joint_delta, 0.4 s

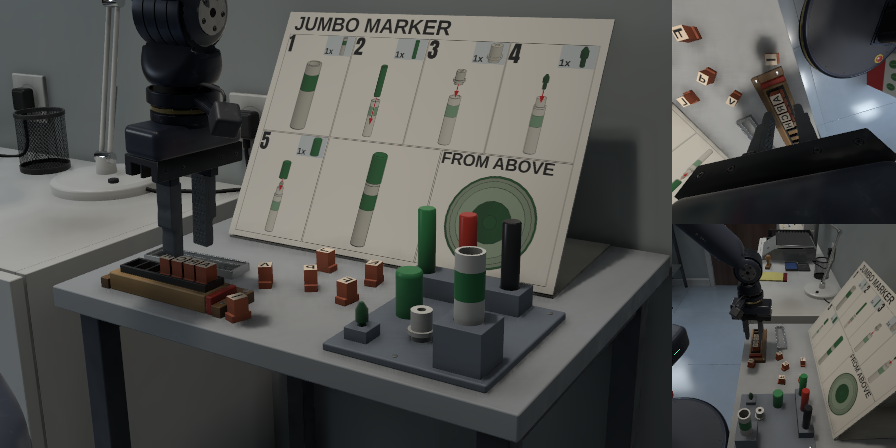R joints -29 32 102 4 45 97, 397 199 70, -2 5 -100, -95 -32 0, 30. Torso joints 471. Base. Camera 58 -608 345, 51 81 -29, 84 -54 -2

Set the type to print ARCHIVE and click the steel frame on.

R632499529608476404500 B500500500
